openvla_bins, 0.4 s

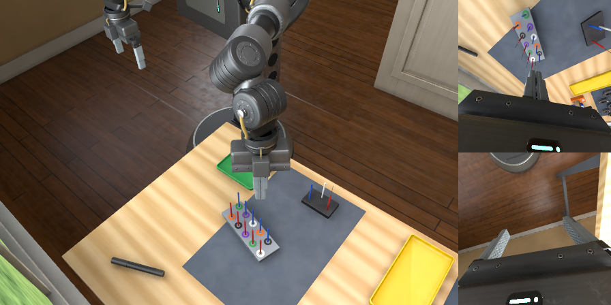R -293 -286 1110, 5 67 74, 68 52 -52, 110. L 65 82 778, 6 81 59, 100 -4 -4, 0. Camera 812, -5 -67 -74

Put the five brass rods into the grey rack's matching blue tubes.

128 128 128 128 128 128 255 129 130 131 130 127 129 9
